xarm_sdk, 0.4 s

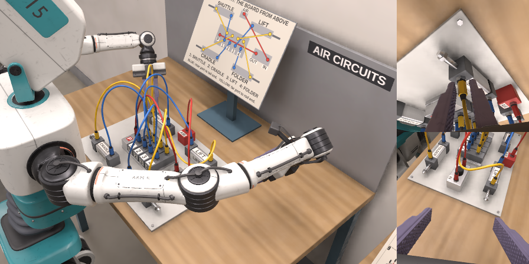R 518 -361 183, -20 61 -77, 95 32 0, 110. L 535 218 72, -26 -51 -82, 89 -46 0, 24. Base. Camera -70 -924 1000, 45 62 -64, 81 -59 0
right.set_servo_cartesian([518.0, -361.0, 183.2, 179.8, -39.8, 108.9])
right.set_gripper_position(732)
left.set_servo_cartesian([535.4, 218.4, 72.1, -180.0, 35.0, 62.9])
left.set_gripper_position(162)
base.move(0.0, 0.0, 0.0)

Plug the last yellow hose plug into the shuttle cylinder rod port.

right.set_servo_cartesian([518.0, -361.0, 183.0, 179.8, -39.8, 108.8])
left.set_servo_cartesian([542.7, 246.8, 110.5, -180.0, 35.0, 65.2])
left.set_gripper_position(181)
base.move(-0.1, 0.0, 0.0)
